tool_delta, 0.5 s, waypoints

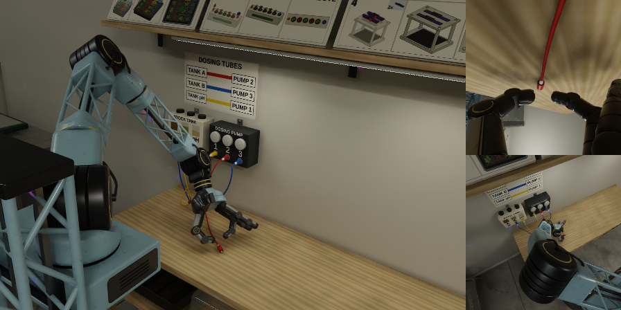R -6 778 1191, 35 78 -52, 90 -12 42, 27, tips 0 -27 158, 30 124 158, 0 24 160, -30 122 159. Base. Camera 1632, 2 37 93, 100 -5 0

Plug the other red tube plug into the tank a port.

R516499524502500503500t500500500i500501499m500500500r500503497 B500500500
